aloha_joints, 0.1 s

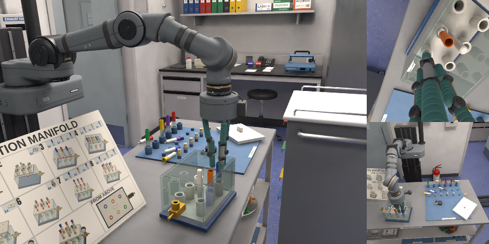R joints 8 -13 69 45 -21 76 5, 725 16 119, 1 0 -100, -38 -92 -1, 21. Torso joints 896. Base. Camera 965 -757 509, -39 87 -31, 92 40 -3
[0.144, -0.219, 1.213, 0.792, -0.371, 1.326, 0.094, 0.16, 0.896, 0.000, 0.000, 0.000]

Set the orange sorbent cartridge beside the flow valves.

[0.195, -0.312, 1.107, 0.893, -0.374, 1.333, 0.151, 0.23, 0.897, 0.000, 0.000, 0.000]
